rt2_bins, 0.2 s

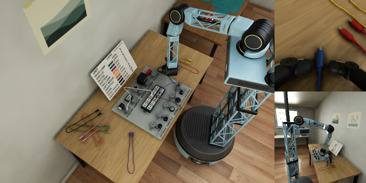R 540 -251 9, 22 -67 -71, -89 -44 13, 22, tips 0 -23 157, 30 123 159, 0 22 160, -30 123 158. Base. Camera 468 1057 1657, 13 -51 -85, -97 -26 0

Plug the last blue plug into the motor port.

0 128 128 129 128 128 128 228 128 132 128 128 128 128 128 124 128 128 128 128 128 128 128
